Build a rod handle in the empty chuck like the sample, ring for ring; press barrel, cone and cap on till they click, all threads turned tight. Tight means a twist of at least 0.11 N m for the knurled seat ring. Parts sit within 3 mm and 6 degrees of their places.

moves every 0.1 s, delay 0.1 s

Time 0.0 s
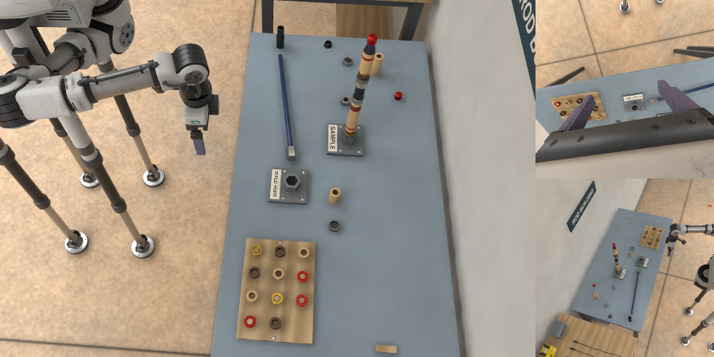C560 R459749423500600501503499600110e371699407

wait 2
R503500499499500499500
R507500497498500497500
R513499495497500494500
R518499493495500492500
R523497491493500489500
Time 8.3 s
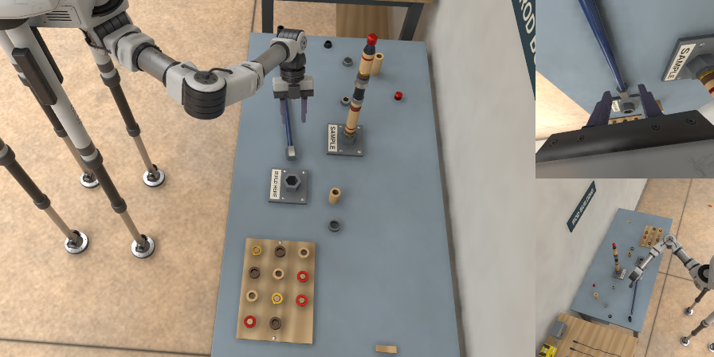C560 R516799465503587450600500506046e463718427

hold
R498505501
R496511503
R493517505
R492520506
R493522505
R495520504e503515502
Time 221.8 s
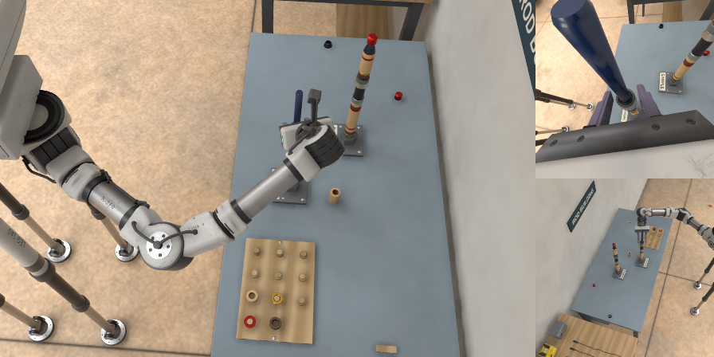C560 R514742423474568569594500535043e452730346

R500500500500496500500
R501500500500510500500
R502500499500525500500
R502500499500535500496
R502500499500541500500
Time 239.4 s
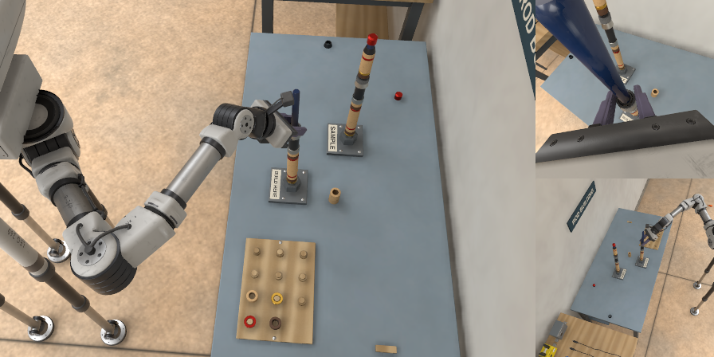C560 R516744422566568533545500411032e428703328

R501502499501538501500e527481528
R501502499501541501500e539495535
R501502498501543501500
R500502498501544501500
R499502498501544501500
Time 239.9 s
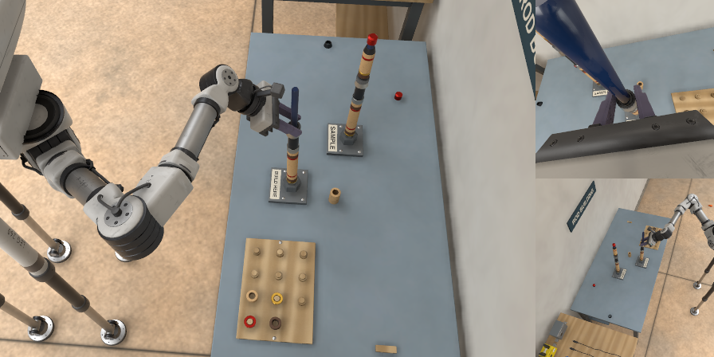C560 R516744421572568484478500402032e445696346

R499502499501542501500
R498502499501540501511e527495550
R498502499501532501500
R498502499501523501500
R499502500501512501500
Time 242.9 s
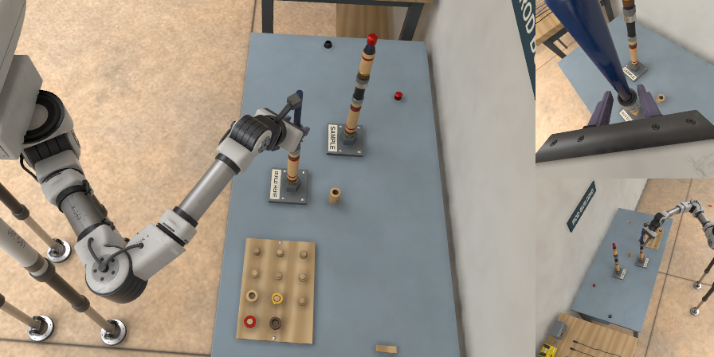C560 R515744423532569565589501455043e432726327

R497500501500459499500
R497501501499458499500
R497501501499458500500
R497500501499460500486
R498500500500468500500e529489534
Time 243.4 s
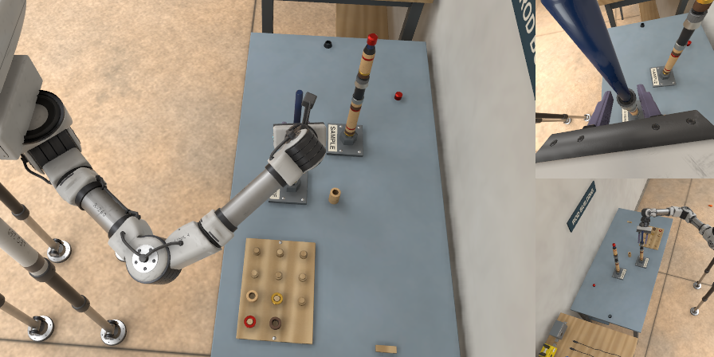C560 R514744423482568571597501525043e449732342

R499500500500479499500
R500500499500495499500
R501500500499510500500
R501500500500525500500
R502500500500535500496
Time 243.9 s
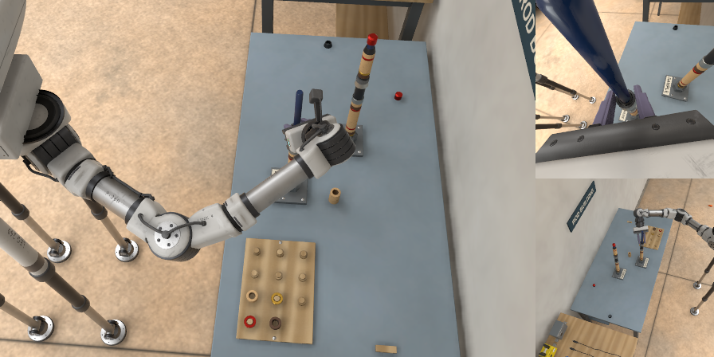C560 R514744423476568569595500532032e449730343

R502500499500541500500
R503500499500542500500
R502500499501542500500
R502500499501541500500
R501500500501537500500
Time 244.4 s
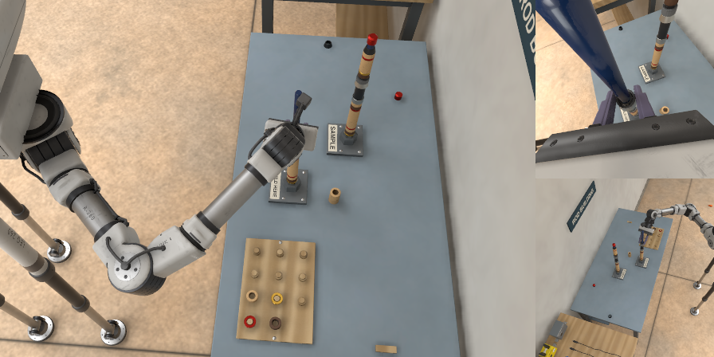C560 R515744423531568566591500458032e431724326

R501500500501534501500
R501501500501531501500
R500501499501530501500
R500501499501530501500
R500501500501531501500
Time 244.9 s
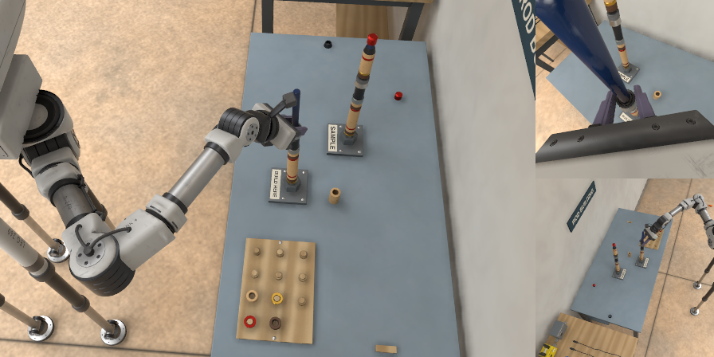C560 R516744422559568543559500419032e426703327

R501502500500534501500e521486520
R501502499501538501500e532497526
R501501498501541501500e540501533
R501501498501543501500e544502540
R500502498501544501500
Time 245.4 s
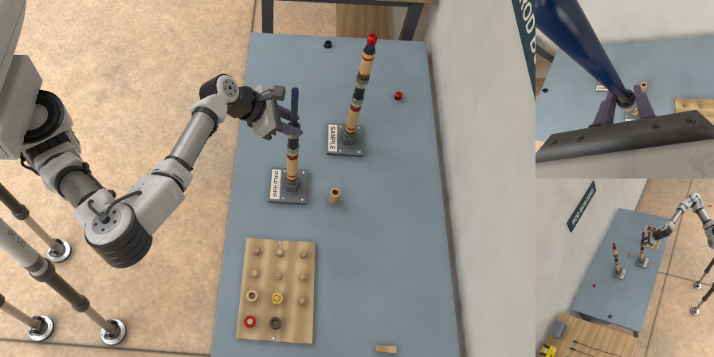C560 R516744421573568495493500400032e441698341

R499502498502544501500
R499502498501543501500
R499502498501540501511e526492551
R498502499501532501500
R498502499501522501500
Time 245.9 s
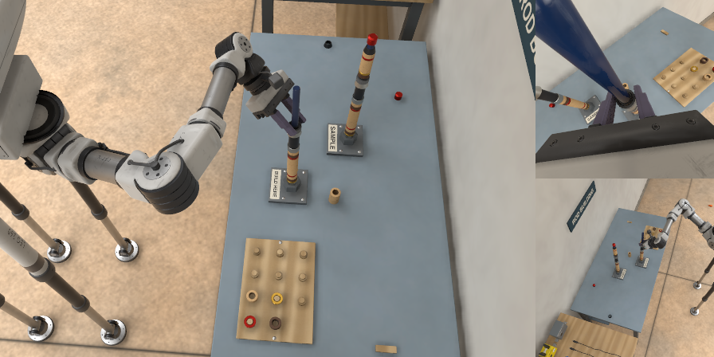C560 R516744420556568452435500424032e456695365

R499502500501505501500
R500501501500490500500
R501500501500475500500
R501500502500465500500
R501500501500459500500e474517446
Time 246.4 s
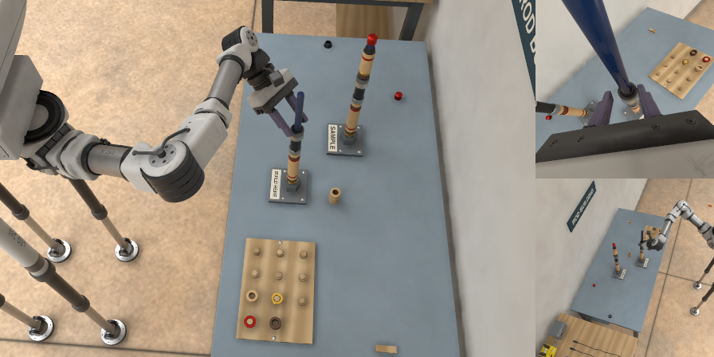C560 R516744421563568463449500414043e452695358

R501500501499458500500e472529443
R501500502499457500500
R500500502500457500500
R499499502500458500500
R499499502500460500500
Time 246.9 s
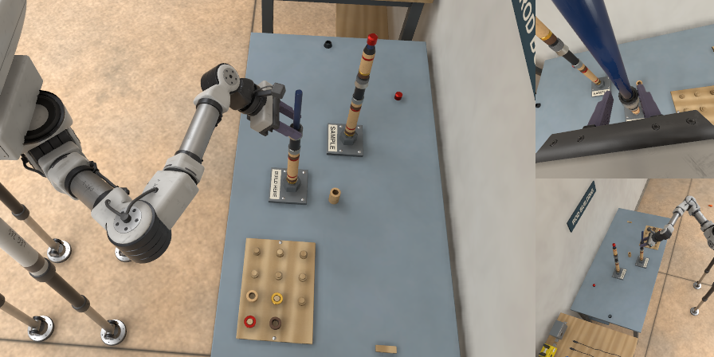C560 R516744422572569509513500401043e436708332

R500500502500464499500
R500500501500467499500
R500500500500469500500
R499500500500470500500
R499500501500469500500
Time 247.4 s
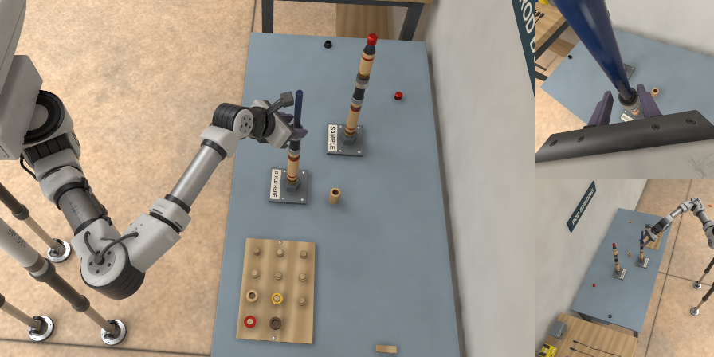C560 R516744423554568549566500425043e428719325

R499500501499467499500
R498500501499464499500
R498501501499461500500
R497501502500459500500
R497501501500460500460
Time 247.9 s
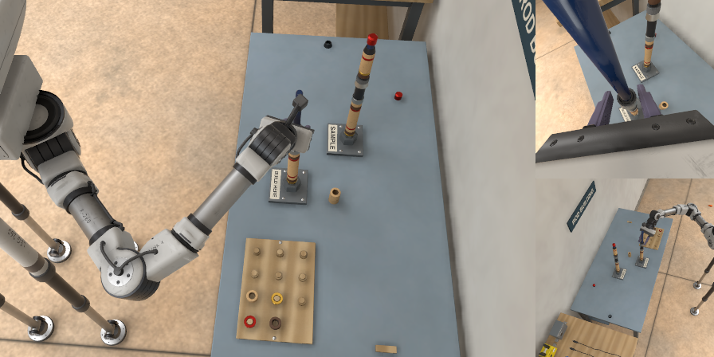C560 R515744423511568572599501484043e438732332

R497500501500468499460
R498500500500477499460
R499499500500488499500
R500500500
R500500500499500500490
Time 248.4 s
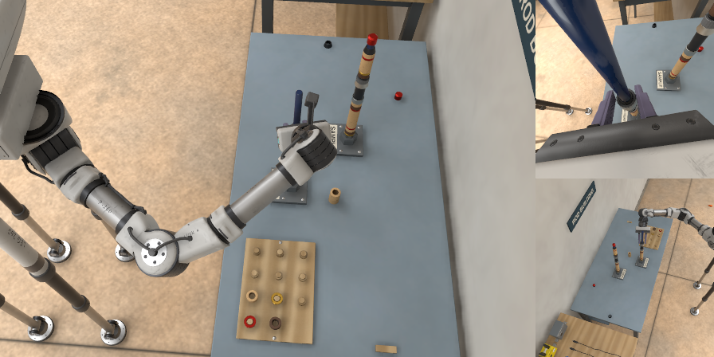C560 R514744423486568572598500519032e447733340

R500500500499501500490
R500500500500500500490
R500500500500500500500
hold
hold
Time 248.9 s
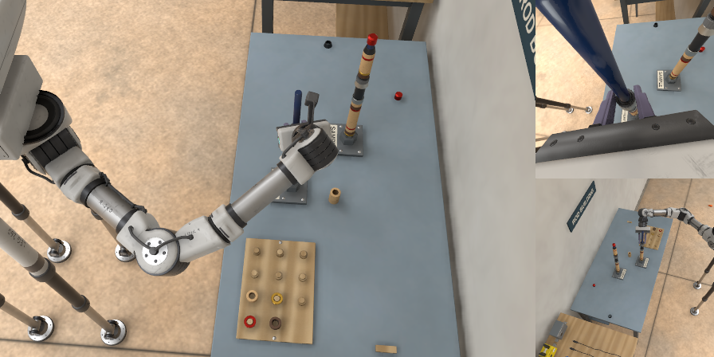C560 R514744423486568572598500519032e447733340

hold
R501502500500504500500
R501504500500512500500
R501507499500518500500
R501509499500520500500
R502510500500520501500
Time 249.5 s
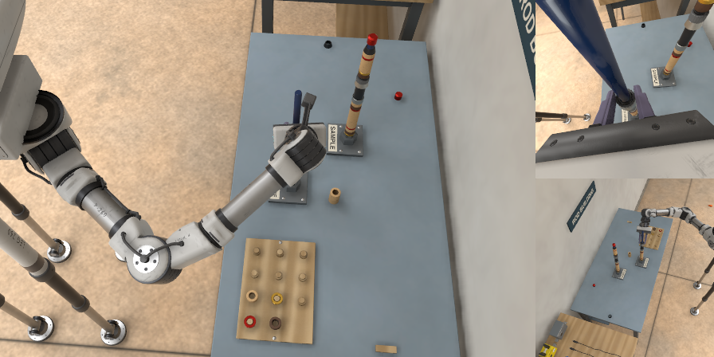C560 R514744423502568574600499498032e441734335

R502511501499520501500
R502512501499520501500
R502512500499520501500
R502512500499520501500
R502512501498520502500
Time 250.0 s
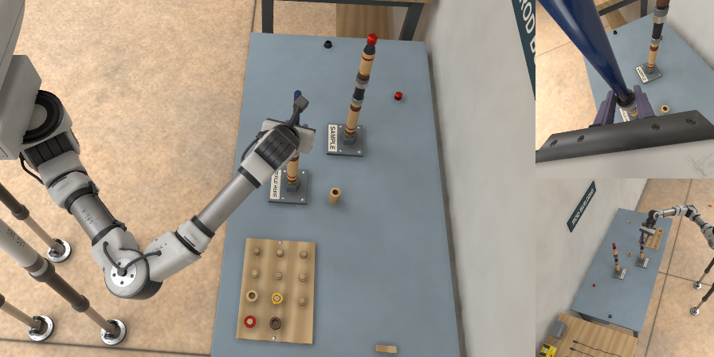C560 R515744423527567570593499464032e433731327

R501512501498520502500
R501512501499520502500
R501512500499520502500
R501512500499520502500
R501512501499520503500
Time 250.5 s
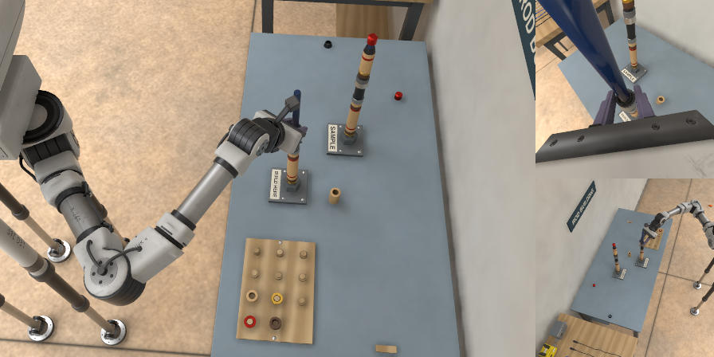C560 R515744423551566555573499432032e427721324

R501512501499520503500
R501512500499516503500
R501511500499509502500
hold
R500510500499501503500
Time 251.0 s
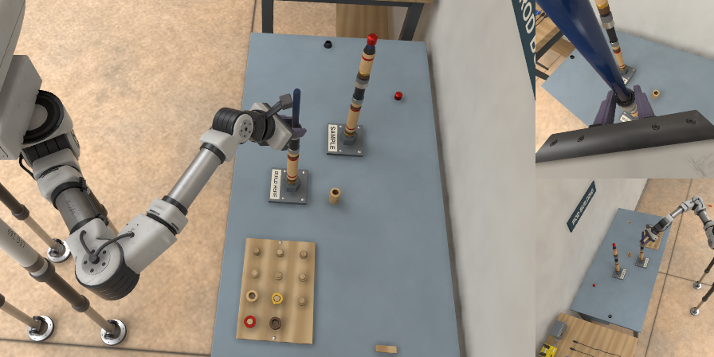C560 R516745423560566545560499420031e427714325

hold
R500510501
R501501500500500500500
R501501500500500501500
R501502501499500502517
R499502501499500502500
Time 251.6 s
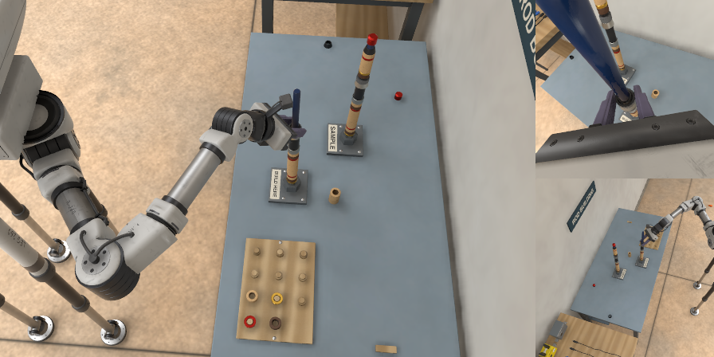C560 R516745423560567544560500420031e428714325

hold
hold
hold
hold
hold
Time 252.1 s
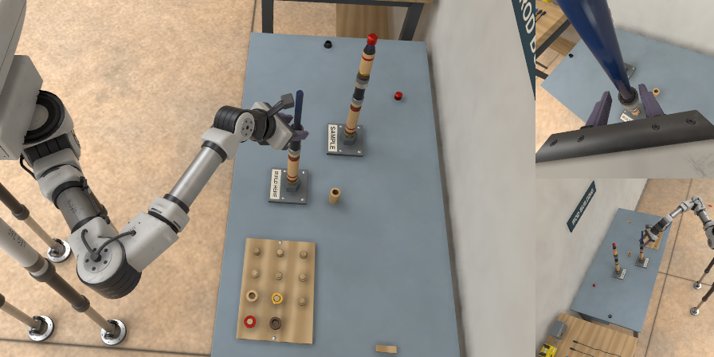C560 R516745423559568544560500420048e428713325

hold
hold
R500500500500500500460
R500500500500500500460
R500500500500500500460
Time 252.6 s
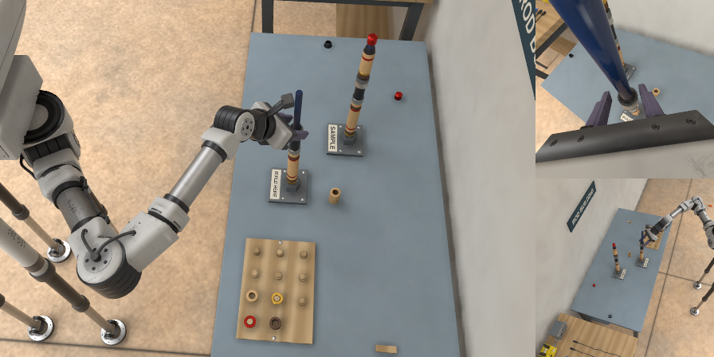C560 R516745423559568544560500420041e428713325

R500500500500500500460
hold
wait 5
R500501500500502500500
R500503500500508500500
R500506500500514500500
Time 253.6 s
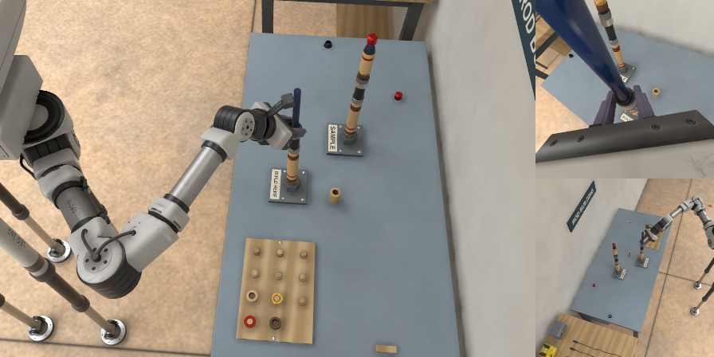C560 R516745423561568542557500418031e428712326

R501509500500518501500
R501510500500520501500
R501511500499520502500
R500512500499520502500
R501512499500520503500
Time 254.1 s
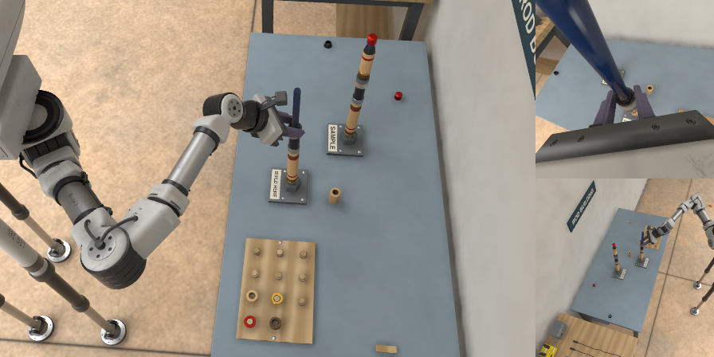C560 R516745422572566520528498404031e433707331

R501512499500520503500
R501512500500520503500
R500512500500520503500
R500512500501520503500
R500512500501518503500
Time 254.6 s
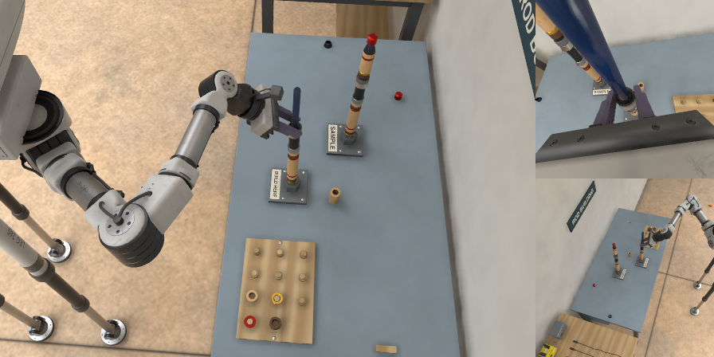C560 R516745422575566498499498400031e441702340

R500512500501512503500
hold
hold
hold
R501510500
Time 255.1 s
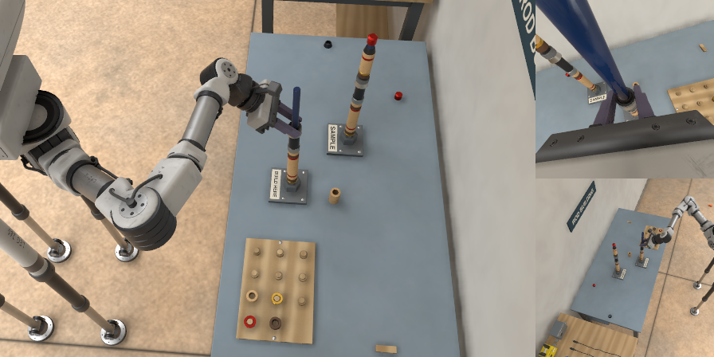C560 R516745421574566488486498401031e444701343

R501507500
R501504501
R500502501501500503517
R500501501
hold
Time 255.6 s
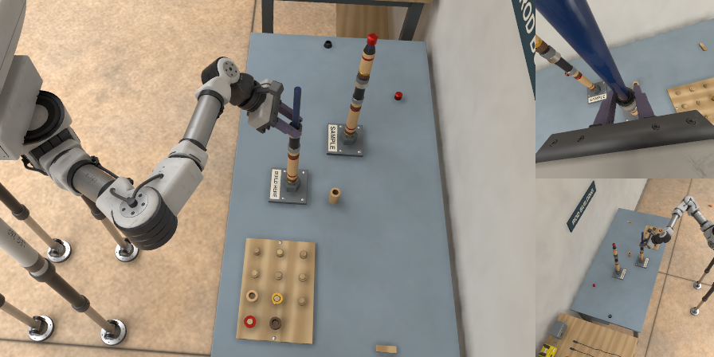C560 R516745421573567488486498401033e444700344

hold
hold
hold
hold
hold
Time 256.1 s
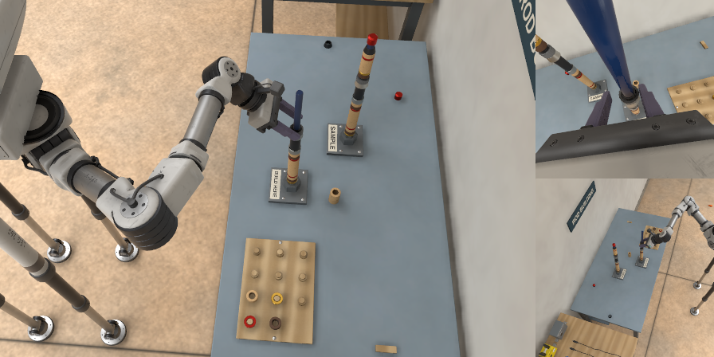C560 R516745422572568489486499401048e444701343

hold
R500500500500500500460
R500500500500500500460
R500500500500500500460
hold
R500500500500500500460
hold
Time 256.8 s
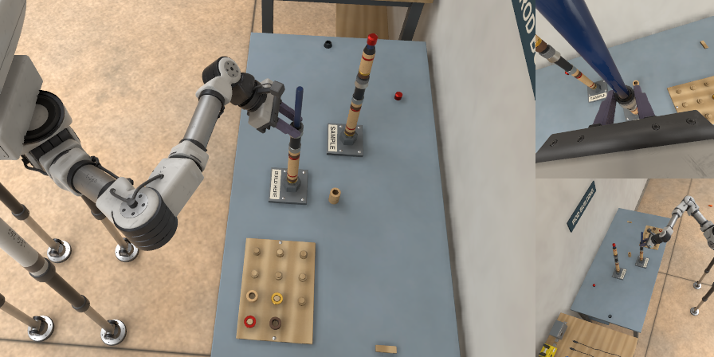C560 R516745422572568489486499401031e444701343

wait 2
R500502500500504500500
R500505499499512500500
R500508499499518500500
R500509499499521501500
R500511499500521502500
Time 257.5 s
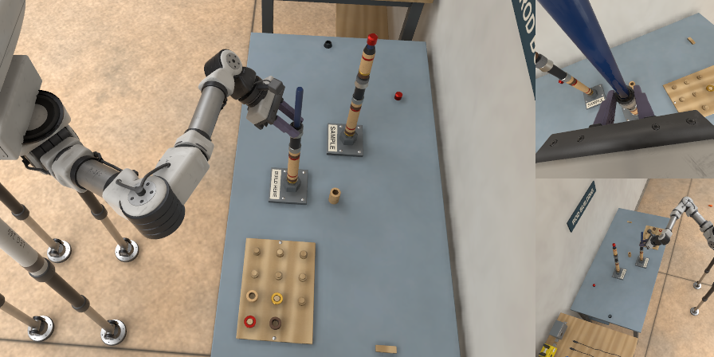C560 R516745421570567474466498406031e449699351

R500511499500522502500
R500512499500522502500
R500512499500522502500
R500512499501518503500
R501512499501510503500
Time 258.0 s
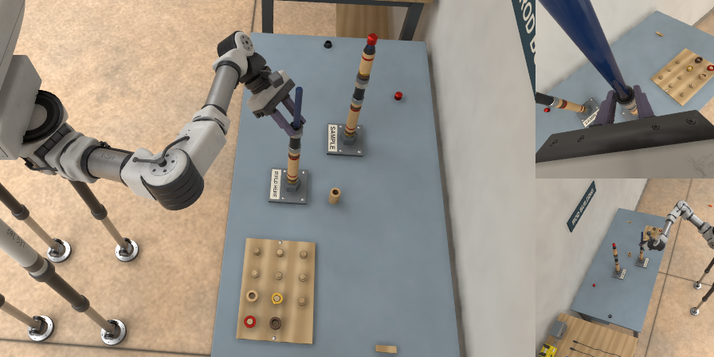C560 R516745421556566450435498424031e457698364

hold
hold
R501504500500500501500
R501505500501501502500
R501503500
R500501500501501502517
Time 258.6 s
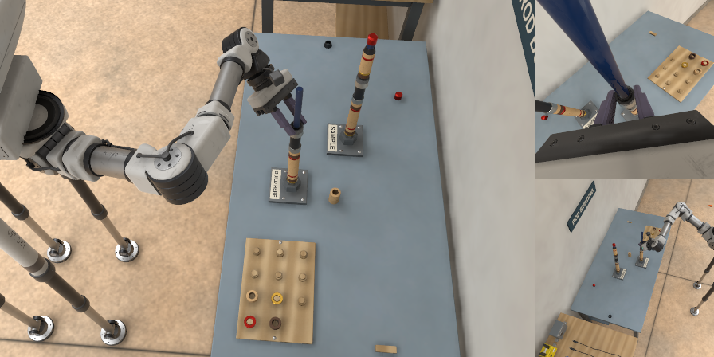C560 R516745421555567449434497425031e457698365

hold
hold
hold
hold
hold
hold
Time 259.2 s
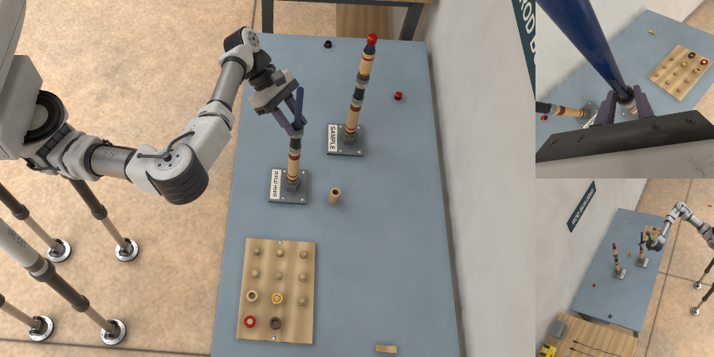C560 R516745421554567450434497425044e457698365

R500500500500500501500
hold
hold
hold
hold
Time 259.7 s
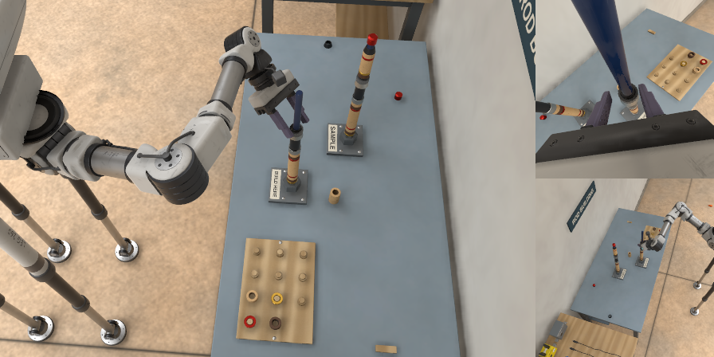C560 R516745421554568450434497425048e457698365

hold
hold
R495497504
R489494509501500499500
R482490515
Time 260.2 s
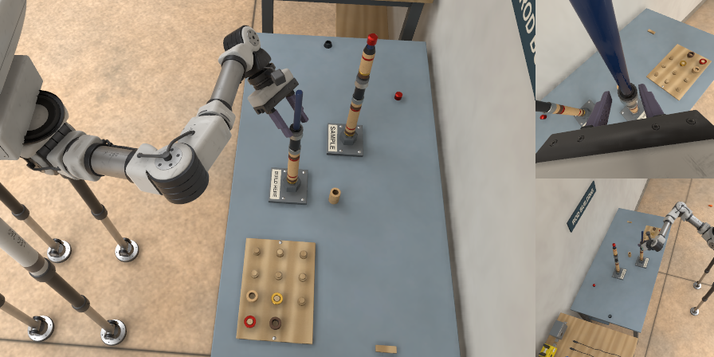C560 R513744423554568450434498425048e457697366

R478489517501499499500
R480493509501497499500
R484500496501495500500
R490509478501491500500
R493516465501487500500
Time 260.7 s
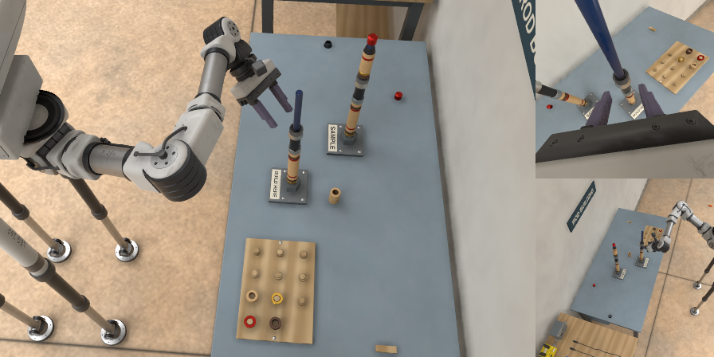C560 R506742423558568455440499420048e455696361

R495521454500484500500
R494523451500482500500
R494523450500482500500
R493523450500482500500
R494524450500484500500
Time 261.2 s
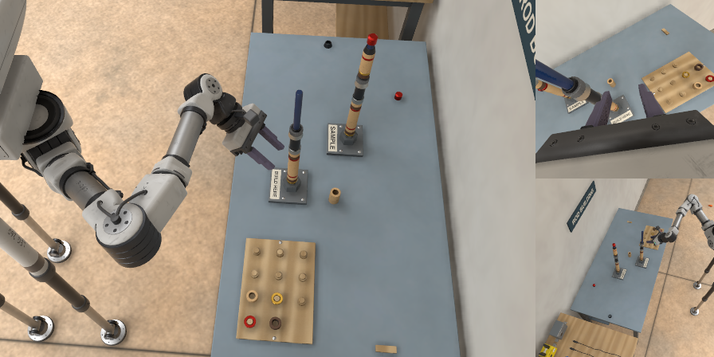C560 R502753400569568475466500406048e431704330

R494525449500487501500
R496525449500491501500
R497525449500495500496
R497527450500499500500e452517482
R498528450500503501500e460514487
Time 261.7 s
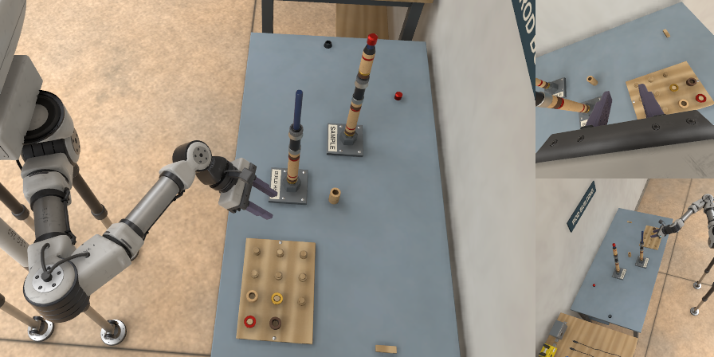C560 R499768372571569485479501402044e402715314

R499528450500508501500e470514491
R500528450500512501500e481517495
R501528453500516500500e491516497
R502527456499518500500e498517498
R502525460499520501500
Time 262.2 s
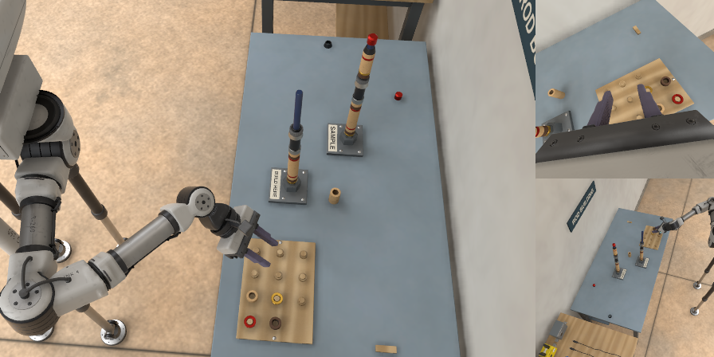C560 R499782349565569469457500410044e393723311

R502523463500520501500
R503521465500520500500
R502522466500520500500
R502522466500520500500
R502522467500519501500e514514504
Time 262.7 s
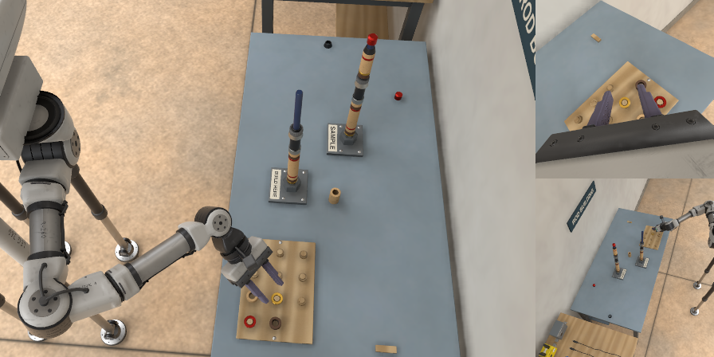C560 R500792333552570450431500428044e397733312

R502524472499516501500e513514504
R501524479499513500500e511514504
R500523488500508500500e507513503
R500519494
R500511498500501500500
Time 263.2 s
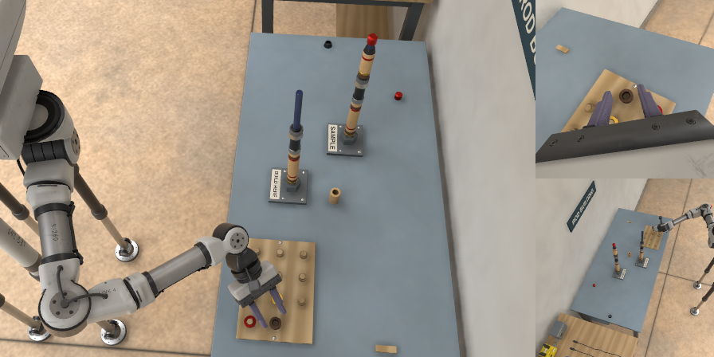C560 R501803324541570441418499442044e402739314

hold
hold
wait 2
R503504498499500499500
R505508497499500498500
R505513497
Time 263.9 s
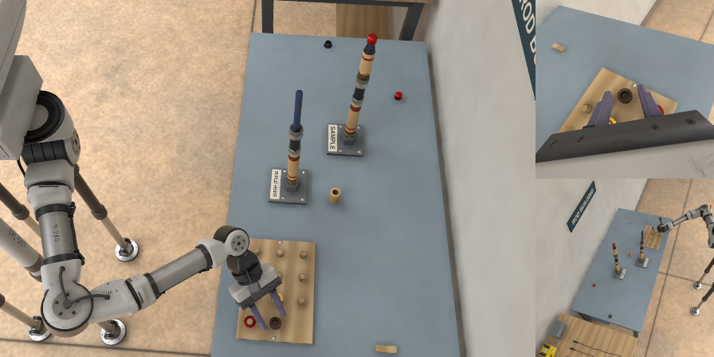C560 R501805323541569440418499443044e403741314

R502513499500500499500
hold
R500503500
R500500500
R500500500500500500481
hold
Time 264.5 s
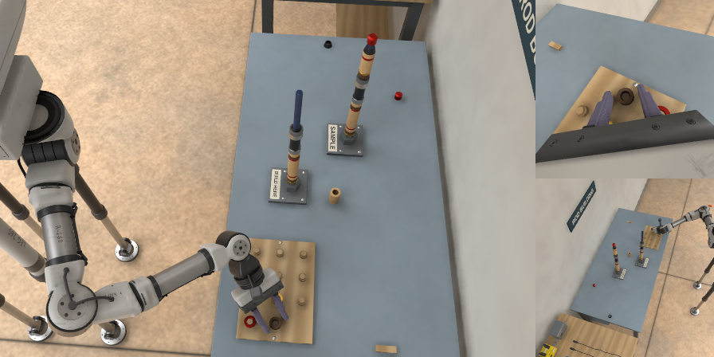C560 R502809323542568440418500443044e403743314

hold
hold
hold
hold
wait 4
R500494500
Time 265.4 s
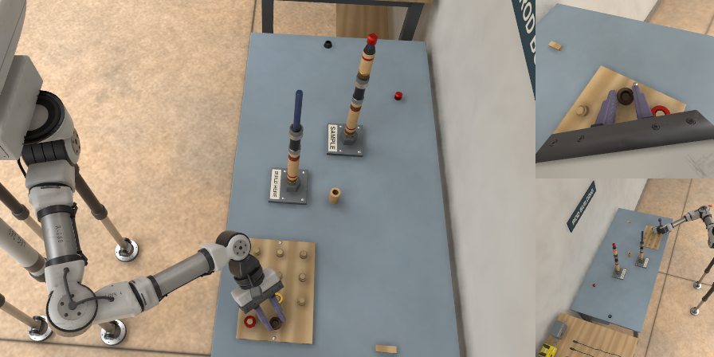C560 R502809323542568440418500443028e403743314

R500486500
R500476501
R500469504500498500500
R500462515500495500500
R500460526500491500500e499477498
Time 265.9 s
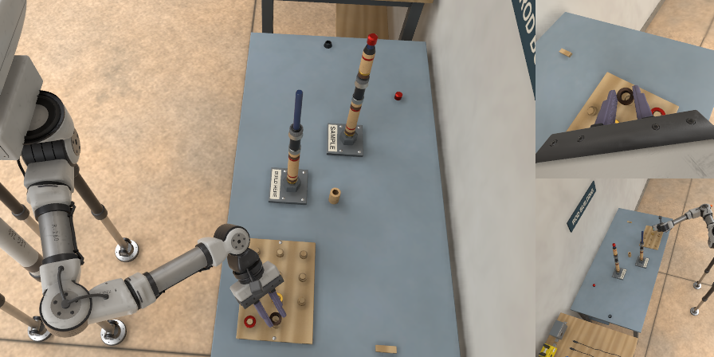C560 R502797325544568442420500440028e402737313

R500460536500489500500e502476499
R500461539500487500500e503475500
R501462542500486500500
R501461542500486500500
R500462542500486500500
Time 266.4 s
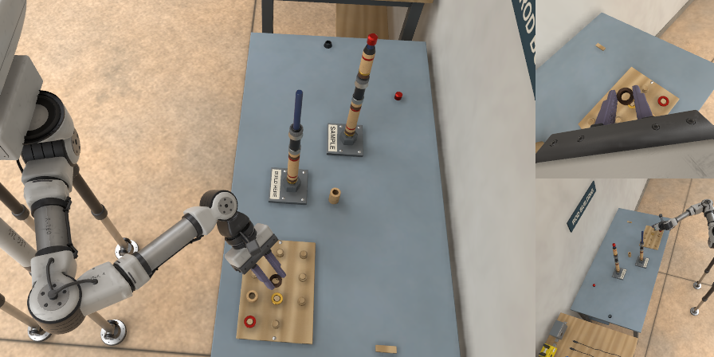C560 R503777344556568452435500424028e403725313

R500462542500486500500
R501462542500486500500
R500461542500487500500
R500462542500487500500
R500462542500487500500e511479506
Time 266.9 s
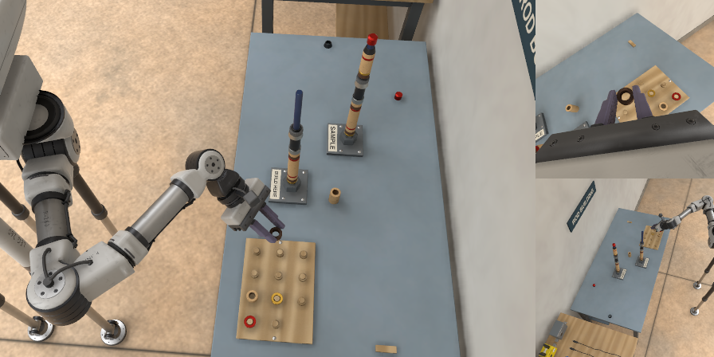C560 R503755367566568468456500410028e407716315

R500462542500486500500e511477508
R499461542500486500500e512479509
R499462542500487500500
R499462542500487500500
R499462542500487500500
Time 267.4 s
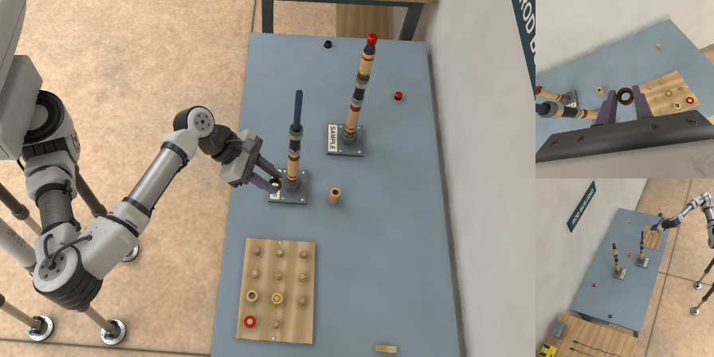C560 R503738386571568482476500403028e414705320

R498462542500486500500
R498462542500486500500
R498462542500487500500
R498462542500487500500
R499463541501487499500
